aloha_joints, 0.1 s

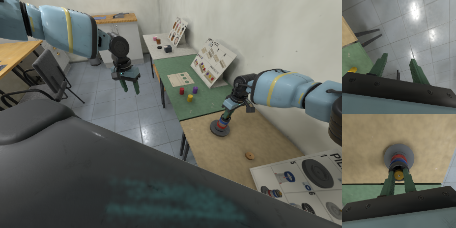R joints 105 6 -127 52 -62 65 167, 585 -104 139, 0 0 -100, -78 62 0, 21. L joints -34 130 26 100 116 -63 34, 449 389 261, 0 0 -100, -10 99 0, 55. Torso joints 509. Camera 95 29 629, 59 24 -77, 38 -92 0
[-0.593, 2.277, 0.459, 1.748, 2.029, -1.097, 0.591, 0.50, 1.829, 0.100, -2.217, 0.916, -1.079, 1.142, 2.918, 0.19, 0.509]

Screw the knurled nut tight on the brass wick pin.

[-0.595, 2.278, 0.459, 1.746, 2.029, -1.097, 0.590, 0.50, 1.831, 0.103, -2.218, 0.923, -1.083, 1.132, 2.929, 0.12, 0.509]
